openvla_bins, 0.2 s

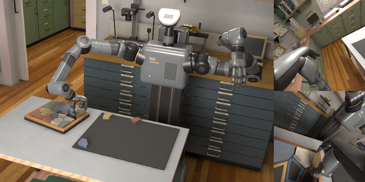R -326 118 1925, 4 89 46, 77 -31 55, 41, tips 17 7 124, 27 83 125, 6 45 63, -14 43 57. L 469 -56 1622, -6 90 42, 1 -42 91, 96, tips 17 13 122, 29 -106 123, 6 -107 125, -18 -107 121. Base. Camera 990, 6 -90 -42

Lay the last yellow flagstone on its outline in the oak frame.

129 120 124 128 130 129 125 128 127 128 128 130 128 128 127 132 128 127 132 128 128 128 128 128 128 255 128 128 128 128 128 128 128 128 128 128 128 128 128 128 128
